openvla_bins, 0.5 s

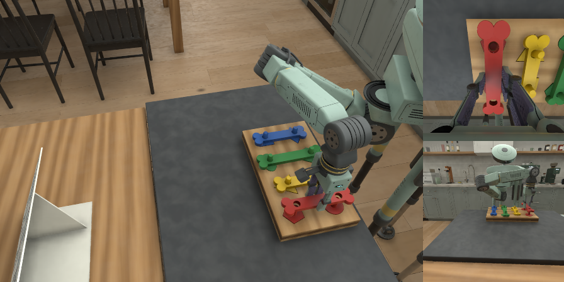R 277 149 833, 1 66 75, -20 -73 65, 30. Base. Camera 822, -1 -66 -75

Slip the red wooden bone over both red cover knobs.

128 145 147 128 128 128 44 128 128 128
